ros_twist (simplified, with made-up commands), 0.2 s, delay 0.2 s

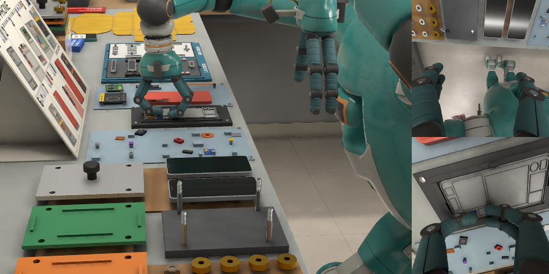R 494 -179 5, -8 3 -100, -98 19 8, 10, tips 0 -13 126, 12 14 131, -12 14 130. L 292 228 200, 0 0 -100, 0 -100 0, 126, tips 0 75 145, 12 -74 147, -12 -74 147. Base. Camera 561 1205 526, -10 -92 -38, -99 11 1

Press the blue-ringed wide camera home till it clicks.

right_twist: {linear: {x: -0.004, y: 0.030, z: 0.075}, angular: {x: -0.02, y: -0.02, z: 0.26}}
right_gripper: {position: 0.018}
right_thumb: {thumb_x: 0.000, thumb_y: 0.000, thumb_z: 0.000}
right_index: {index_x: 0.000, index_y: 0.000, index_z: 0.000}
right_middle: {middle_x: 0.000, middle_y: 0.000, middle_z: 0.000}
left_twist: {linear: {x: 0.000, y: 0.000, z: 0.000}, angular: {x: 0.00, y: 0.00, z: 0.00}}
left_gripper: {position: 0.126}
left_thumb: {thumb_x: 0.000, thumb_y: 0.000, thumb_z: 0.000}
left_index: {index_x: 0.000, index_y: 0.000, index_z: 0.000}
left_middle: {middle_x: 0.000, middle_y: 0.000, middle_z: 0.000}
cmd_vel: {linear: {x: 0.000, y: 0.000}, angular: {z: 0.00}}
